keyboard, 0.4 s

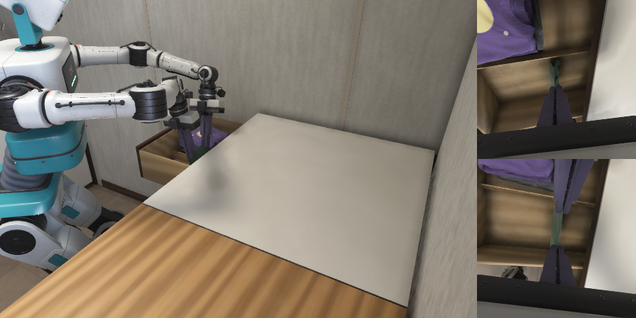R -176 638 1114, 16 99 1, 85 -14 -50, 3. L -129 639 1196, -6 92 -38, 89 -13 -45, 3. Base. Camera 1417, 0 51 86, 100 1 0

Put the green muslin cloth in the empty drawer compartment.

R> a7 f17 w4 x3 L> a6 f16 w4 x3
